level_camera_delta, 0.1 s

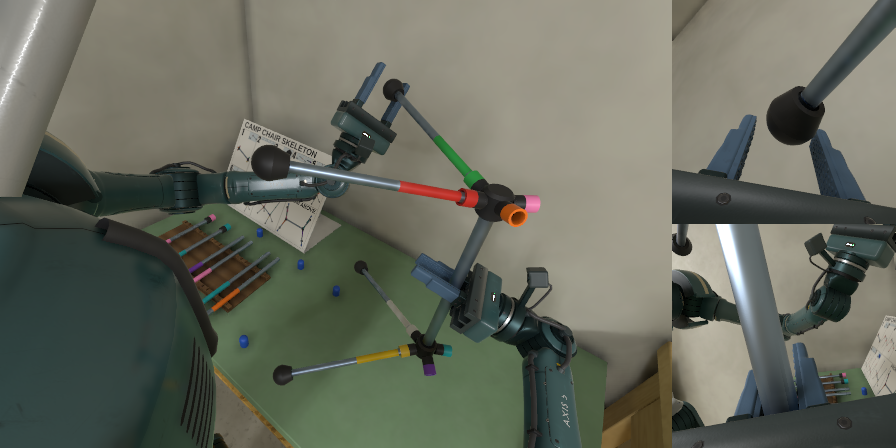R 166 349 351, -87 -26 42, 44 -1 90, 18. L 110 139 608, 43 -80 41, 84 52 15, 51. Base. Camera 677, 5 61 79, 100 -8 0

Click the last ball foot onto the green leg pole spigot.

R500499500500500500482 L494496505520499508500 B500500500
